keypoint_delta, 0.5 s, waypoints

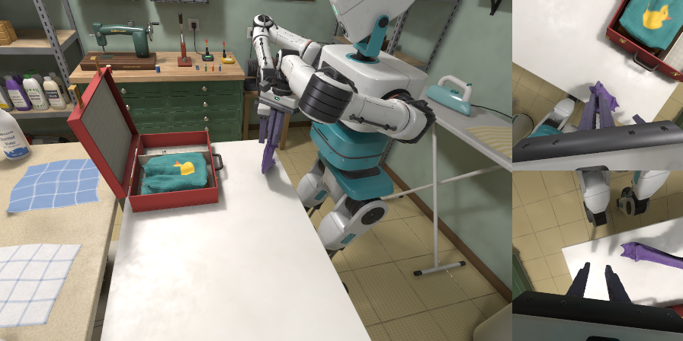R 70 608 974, 0 100 0, -16 0 -99, 37. L 91 492 775, -7 99 -9, -79 0 61, 7. Base. Camera 681, 4 63 78, 100 -7 0

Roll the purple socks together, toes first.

R471488497458501488479493477 L493448496475494493485498492
